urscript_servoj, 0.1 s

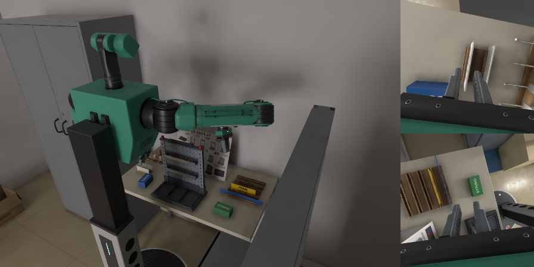R joints 85 55 -109 111 83 -93 -28, 458 -344 351, -27 -30 -91, -96 11 25, 22. L joints 3 27 -33 99 12 -95 124, 418 282 101, -1 27 -96, 100 1 -1, 22. Torso joints 923. Base. Camera -706 -856 1149, 76 44 -48, 49 -87 -4
servoj([1.4860, 0.9595, -1.9033, 1.9369, 1.4489, -1.6227, -0.4923]) # right
rq_move(204) # right
servoj([0.0517, 0.4779, -0.5776, 1.7315, 0.2060, -1.6628, 2.1582]) # left
rq_move(205) # left
set_torso([0.923])
set_base([0.000, 0.000, 0.0000])

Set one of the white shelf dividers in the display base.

servoj([0.0523, 0.4657, -0.5820, 1.6791, 0.1906, -1.6129, 2.1538]) # left
set_base([0.000, 0.000, -0.0002])
